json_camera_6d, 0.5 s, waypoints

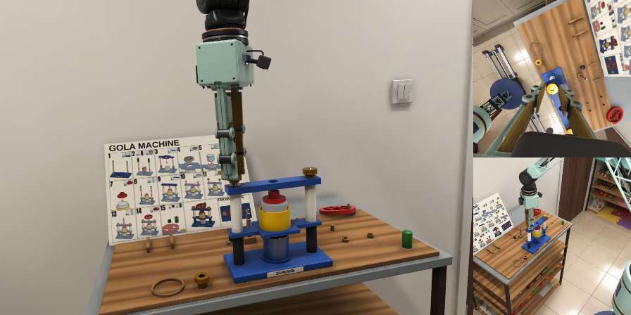R -7 16 728, 6 98 18, 29 -19 94, 40. Base. Camera 1270, -6 -98 -18
{"arm": {"position": [-0.007, 0.016, 0.728], "rotation": [-0.955, 0.004, 0.296, 0.290, -0.185, 0.939], "gripper": 0.040}, "base": [0.000, 0.000, 0.000]}

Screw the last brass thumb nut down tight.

{"arm": {"position": [-0.007, 0.016, 0.728], "rotation": [-0.871, 0.138, -0.472, -0.488, -0.126, 0.864], "gripper": 0.040}, "base": [0.000, 0.000, 0.000]}
